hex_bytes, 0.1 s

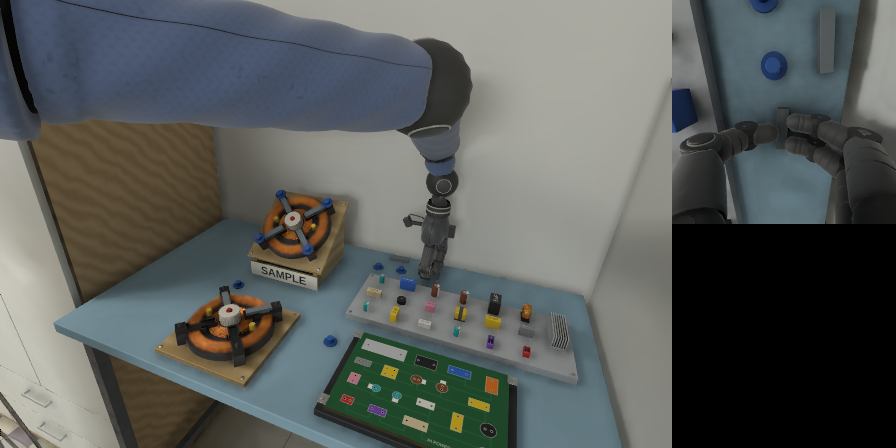R 264 574 886, 0 100 -1, 46 1 89, 7, tips 0 -18 159, 15 12 160, -15 12 160. Base. Camera 583, 1 44 90, 100 -1 0

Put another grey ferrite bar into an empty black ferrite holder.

7FD7FF7D5800800800FFF8008008008007F47F6800800800800800800
